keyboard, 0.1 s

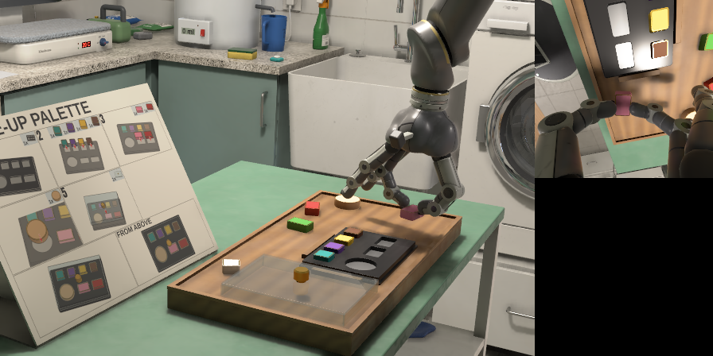R 261 466 1409, -5 100 4, -76 -7 64, 18, tips 0 -23 158, 30 111 167, 0 18 160, -30 113 167. Camera 548, 1 29 96, 100 -4 0

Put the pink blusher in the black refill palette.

> a14 f1 s18 q2 x15
